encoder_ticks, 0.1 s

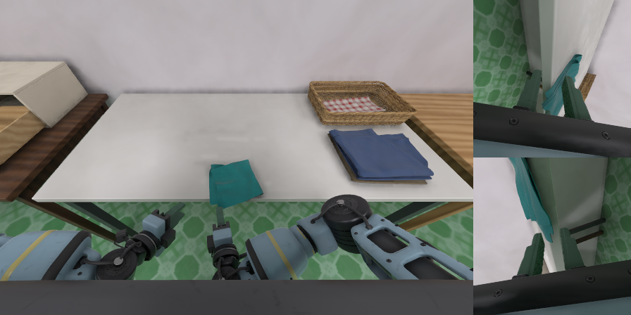R joints 80 5 -119 106 -25 -100 19, 402 54 3, 93 19 -30, -29 -6 -95, 24. L joints 90 58 -122 135 -33 -64 14, 403 179 30, 82 -33 -46, 43 -18 89, 30. Torso joints 404. Base. Head 0 50. Camera 192 0 545, 64 0 -77, 0 -100 0
2956,2106,697,3254,1764,912,2259,24,3066,2709,654,3587,1669,1318,2202,30,404,0,0,2048,2047,2616

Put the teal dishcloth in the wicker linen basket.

2960,2106,705,3232,1770,937,2262,24,3067,2708,654,3587,1669,1318,2202,30,404,0,0,2048,2047,2617
